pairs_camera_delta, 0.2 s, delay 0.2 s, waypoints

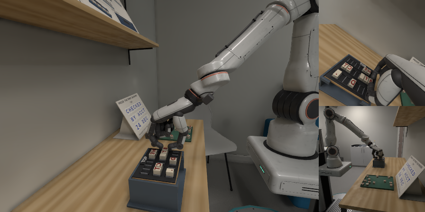R 21 152 551, -4 98 21, -97 -9 22, 5, tips 24 48 154, 25 83 157, 9 64 89, -14 61 80, -31 59 73. Base. Camera 379, -3 -97 -24

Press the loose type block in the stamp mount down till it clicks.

position x=+0 y=-9 z=-4 rotation rx=+1.5 ry=+0.1 rz=-0.5 grip=-5 thumb thumb_x=+0 thumb_y=+5 thumb_z=+0 index index_x=+0 index_y=-3 index_z=+0 middle middle_x=-1 middle_y=-2 middle_z=+17 ring ring_x=+0 ring_y=-4 ring_z=+14 little little_x=+1 little_y=-4 little_z=+12 | base forward=+0 left=+0 turn_left=+0.0
